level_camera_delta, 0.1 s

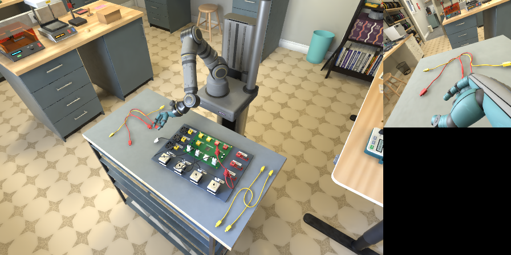R -210 813 771, -57 49 -66, -59 31 74, 20, tips 13 17 104, 13 62 105, 5 36 63. Base. Camera 1758, -4 73 68, 100 5 0

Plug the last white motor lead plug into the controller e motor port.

R509500498509516486500t500500500i500500500m500500501 B500500500
